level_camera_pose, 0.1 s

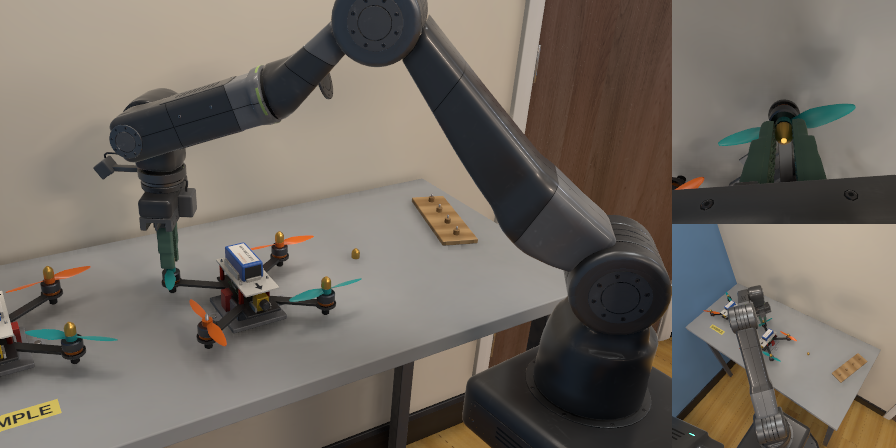R -243 547 961, 0 100 0, 4 0 100, 14. Camera 624, 1 45 89, 100 -3 0
R439637490500600500504500600014

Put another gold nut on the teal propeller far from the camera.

R439637490500600500503500600029
